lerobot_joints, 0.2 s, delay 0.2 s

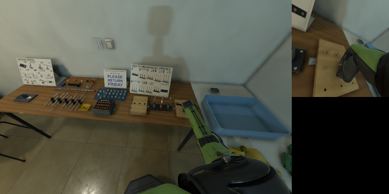R joints 18 32 65 -55 50, 543 -516 29, 6 -7 -100, 61 -78 9, 0, tips 18 35 106, 19 54 108, 7 44 64, -10 41 57. Torso joints 760. Base. Head -17 45. Camera 128 -24 737, 67 -20 -71, -29 -96 0
{"j1.pos": 17.6, "j2.pos": 32.3, "j3.pos": 65.1, "j4.pos": -55.3, "j5.pos": 49.6, "grip.pos": 0, "thumb_x.pos": 17.5, "thumb_y.pos": 34.9, "thumb_z.pos": 106.1, "index_x.pos": 18.7, "index_y.pos": 54.5, "index_z.pos": 107.9, "middle_x.pos": 6.7, "middle_y.pos": 43.6, "middle_z.pos": 64.2, "ring_x.pos": -10.0, "ring_y.pos": 41.4, "ring_z.pos": 56.7, "t1.pos": 759.8, "forward.pos": 0.0, "left.pos": 0.0, "turn_left.pos": 0.0, "pan.pos": -16.8, "tilt.pos": 45.3}

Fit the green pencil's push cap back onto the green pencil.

{"j1.pos": 17.3, "j2.pos": 33.3, "j3.pos": 69.4, "j4.pos": -60.2, "j5.pos": 51.4, "grip.pos": 0, "thumb_x.pos": 17.8, "thumb_y.pos": 39.8, "thumb_z.pos": 103.6, "index_x.pos": 19.4, "index_y.pos": 48.7, "index_z.pos": 104.9, "middle_x.pos": 6.7, "middle_y.pos": 44.6, "middle_z.pos": 62.5, "ring_x.pos": -10.0, "ring_y.pos": 41.5, "ring_z.pos": 56.5, "t1.pos": 759.8, "forward.pos": 0.0, "left.pos": 0.0, "turn_left.pos": 0.0, "pan.pos": -16.8, "tilt.pos": 45.3}
